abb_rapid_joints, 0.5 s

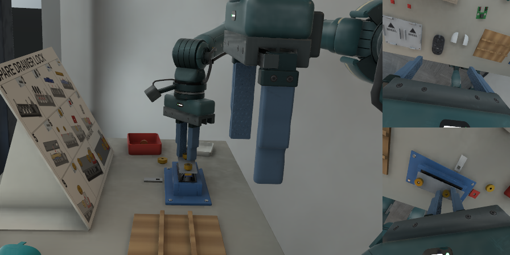R joints 95 46 -104 103 -89 79 -161, 456 -200 70, 0 0 -100, 62 -78 0, 22. L joints -31 128 35 99 121 -84 28, 438 342 253, 0 0 -100, 0 -100 0, 110. Torso joints 345. Base. Camera 521 709 360, -8 -97 -25, -100 7 5
T_ROB_R: MoveAbsJ [94.7,45.7,-103.7,103.5,-89.1,79.2,-161.4], vmax, fine, tool0;
T_ROB_R: g_MoveTo 22.4;
T_ROB_L: MoveAbsJ [-30.5,127.7,34.8,98.7,121.3,-83.8,27.9], vmax, fine, tool0;
T_ROB_L: g_MoveTo 110.0;
Set_torso [345.3];
Set_base [0.0,0.0,0.0];

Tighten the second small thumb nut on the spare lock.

T_ROB_R: MoveAbsJ [94.5,45.8,-103.4,103.5,-89.2,79.3,-149.7], vmax, fine, tool0;
T_ROB_R: g_MoveTo 0.0;
Set_base [-0.2,-0.1,0.0];
